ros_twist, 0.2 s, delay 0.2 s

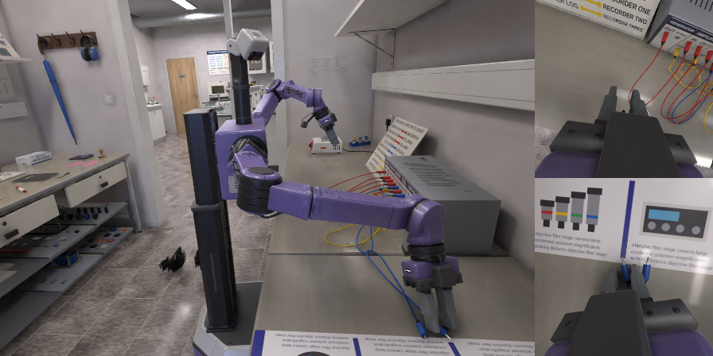R 447 -679 18, 7 -42 -91, -99 -17 0, 26. L 428 130 223, 43 1 -90, 0 -100 -1, 26. Base. Camera 126 -1136 486, 0 95 -31, 100 -2 -6

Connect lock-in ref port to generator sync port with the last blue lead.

right_twist: {linear: {x: 0.000, y: 0.000, z: 0.000}, angular: {x: 0.00, y: 0.00, z: 0.00}}
right_gripper: {position: 0.000}
left_twist: {linear: {x: 0.000, y: 0.000, z: 0.000}, angular: {x: 0.00, y: 0.00, z: 0.00}}
left_gripper: {position: 0.026}
cmd_vel: {linear: {x: 0.000, y: 0.000}, angular: {z: 0.00}}
